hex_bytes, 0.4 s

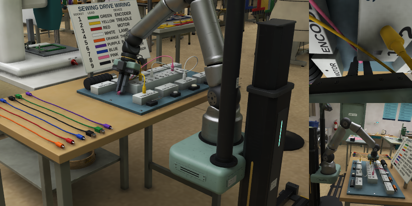R -137 507 1546, -23 91 -34, 83 1 -55, 12. Base. Camera 539, 0 34 94, 100 -1 0

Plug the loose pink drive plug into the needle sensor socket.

6A88438A6800800800B9B800800800
